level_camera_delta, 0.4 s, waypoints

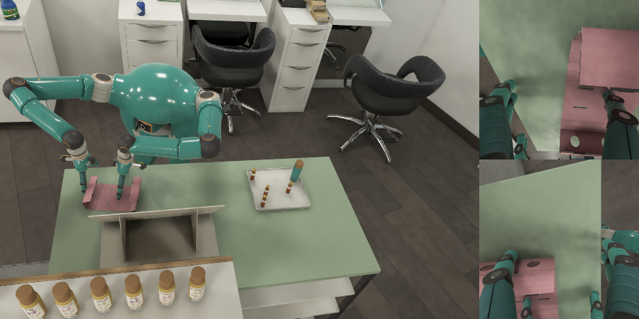R -448 1241 984, 7 99 7, -3 -7 100, 126, tips 0 -75 146, 12 74 147, -12 74 147. L -319 1247 987, -17 99 4, 2 4 -100, 126, tips 0 76 145, 12 -74 147, -12 -74 147. Base. Camera 1265, 10 73 68, 99 -13 0

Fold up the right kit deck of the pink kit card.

R513496499500500500500i500499500m500500500 L501505499502500499500t500499501i500500500m500500500 B500500500
